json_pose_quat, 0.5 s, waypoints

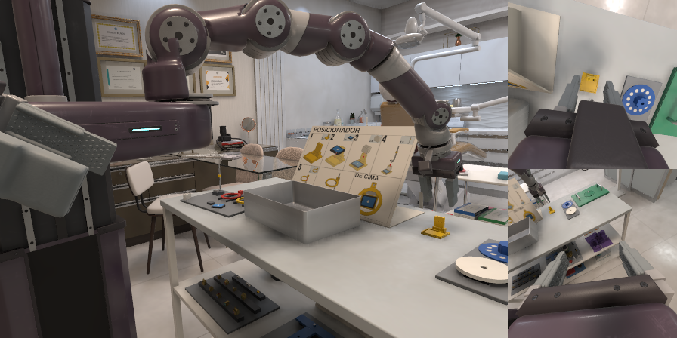R 336 -64 291, 40 77 -50, 87 -48 -4, 94. L 346 732 92, 5 32 -95, 99 -13 1, 47. Base. Camera 567 -124 320, -71 68 -17, 70 71 -4
{"right": {"position": [0.336, -0.064, 0.291], "rotation": [0.267, -0.751, -0.431, -0.423], "gripper": 0.094}, "left": {"position": [0.346, 0.732, 0.092], "rotation": [0.107, -0.740, -0.652, -0.126], "gripper": 0.047}, "base": [0.000, 0.000, 0.000]}

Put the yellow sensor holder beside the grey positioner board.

{"right": {"rotation": [0.268, -0.750, -0.431, -0.424]}, "left": {"position": [0.346, 0.737, 0.081], "rotation": [0.119, -0.748, -0.640, -0.132]}}
